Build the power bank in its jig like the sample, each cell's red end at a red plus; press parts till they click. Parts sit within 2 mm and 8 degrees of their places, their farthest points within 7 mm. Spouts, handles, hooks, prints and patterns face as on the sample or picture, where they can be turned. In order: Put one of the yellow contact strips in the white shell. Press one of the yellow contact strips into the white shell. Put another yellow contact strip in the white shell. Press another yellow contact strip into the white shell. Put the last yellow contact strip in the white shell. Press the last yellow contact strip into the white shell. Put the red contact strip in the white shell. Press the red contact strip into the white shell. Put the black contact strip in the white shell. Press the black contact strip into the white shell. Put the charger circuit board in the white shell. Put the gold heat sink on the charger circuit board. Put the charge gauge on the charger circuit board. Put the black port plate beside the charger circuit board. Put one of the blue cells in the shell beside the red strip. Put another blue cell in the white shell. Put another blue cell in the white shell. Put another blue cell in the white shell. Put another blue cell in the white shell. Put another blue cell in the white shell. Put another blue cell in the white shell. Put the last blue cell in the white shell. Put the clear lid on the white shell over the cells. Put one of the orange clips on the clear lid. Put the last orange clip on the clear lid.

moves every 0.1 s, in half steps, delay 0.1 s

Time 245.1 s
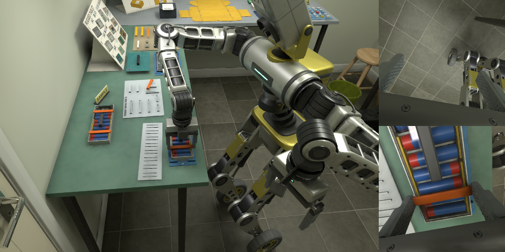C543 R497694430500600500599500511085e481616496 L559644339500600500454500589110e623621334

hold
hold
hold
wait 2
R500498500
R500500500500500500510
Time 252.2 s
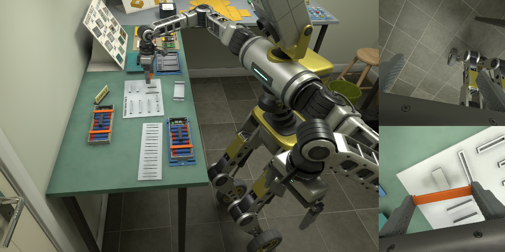C543 R458686534502600494498494400085e520624572 L559644339500600500454500589110e623621334

R553496396493424509500
R553500392493422509500
R555502390493422509500
R555502390493422511500e459480471
R555502392493422511500e450476462
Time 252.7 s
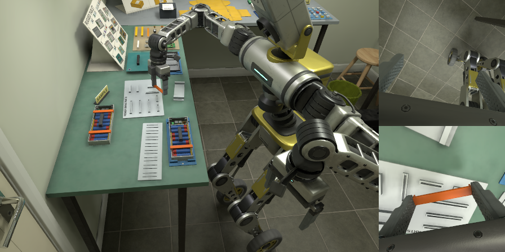C543 R474685502499599488570492429085e512621568 L559644339500600500454500589110e623621334

R553502392494422513500e443472455
R553504392494424513500e436474442
R553508394495430511500e432478427
R552518397495438511500e433480418
R542522416497454510500
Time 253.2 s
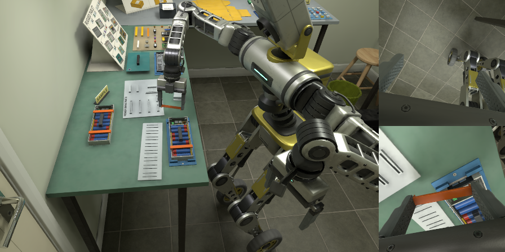C543 R488686473497598482600501492085e494614550 L559644339500600500454500589110e623621334

R531520439497472506500
R516512468498488502500
R503504490
hold
hold
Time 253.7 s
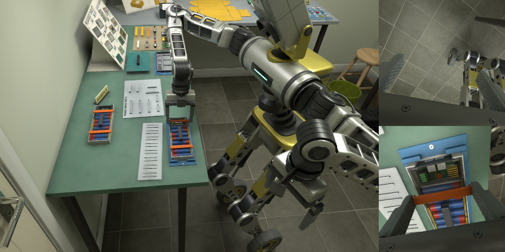C543 R494690462497598481599505511085e489614541 L559644339500600500454500589110e623621334

R500506500
R500512498
R500512498
R498510500
hold
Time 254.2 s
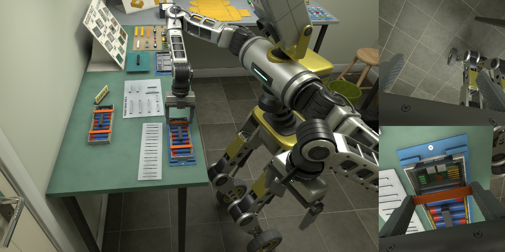C543 R494692462497598481599505511085e489615540 L559644339500600500454500589110e623621334

R496502500
R496502500500500496500
R498504500501500490500
R498502502
R500502502502500498500
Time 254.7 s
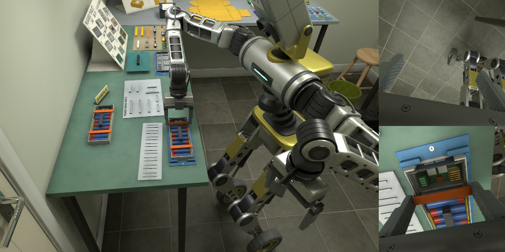C543 R493693462502598481599500511085e488616540 L559644339500600500454500589110e623621334

R500502502514500502500
R500504502526500503500
R500506500526500503500
R500506500520500502500
hold
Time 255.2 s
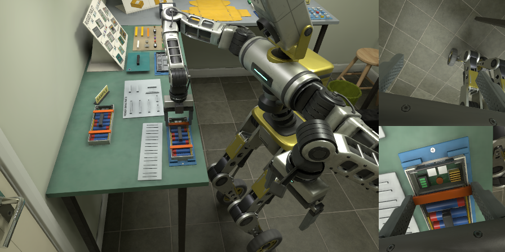C543 R493693462500600499599500511085e484613529 L559644339500600500454500589110e623621334

R500504500504500500500
hold
hold
R500510502
R500516502
R502522502
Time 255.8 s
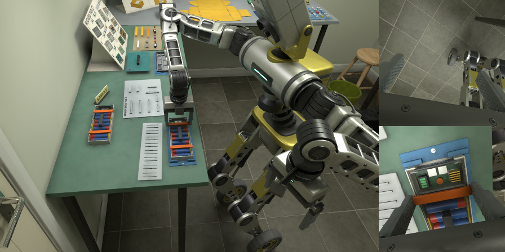C543 R493693462499600500599501511085e484613528 L559644339500600500454500589110e623621334

R500524502
R500516502e498502496
R500508502
R500502502
R500496500
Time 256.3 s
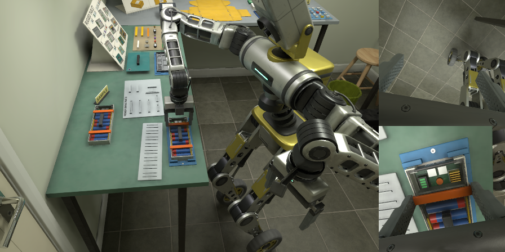C543 R493694462499600500599501511085e484613528 L559644339500600500454500589110e623621334

hold
hold
hold
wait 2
R500498502
R500500502498500500510
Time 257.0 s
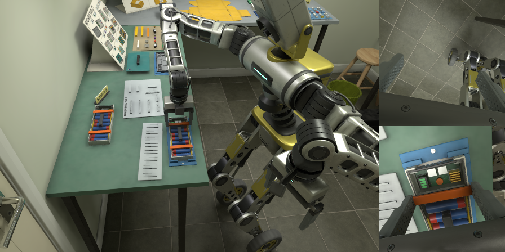C543 R493694462500600501599500511085e484613528 L559644339500600500454500589110e623621334

R500502502498500500507
hold
hold
hold
hold
hold
